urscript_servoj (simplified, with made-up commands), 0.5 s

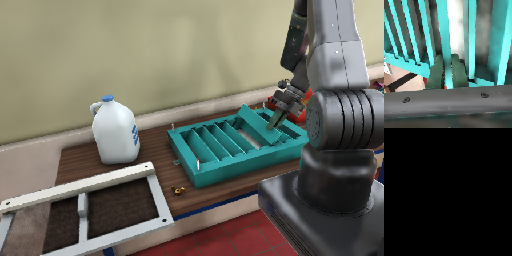R joints 24 44 103 42 55 -54, 402 -74 93, 5 57 -82, 0 -82 -57, 10. Torso joints 448. Base. Camera -301 420 533, 86 -25 -45, -33 -94 -9
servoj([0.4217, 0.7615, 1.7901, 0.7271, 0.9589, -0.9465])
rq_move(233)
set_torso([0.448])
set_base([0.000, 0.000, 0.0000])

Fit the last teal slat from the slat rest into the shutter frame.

servoj([0.3955, 0.7935, 1.7876, 0.7184, 0.9492, -0.9397])
rq_move(255)
set_base([0.000, 0.000, 0.0002])
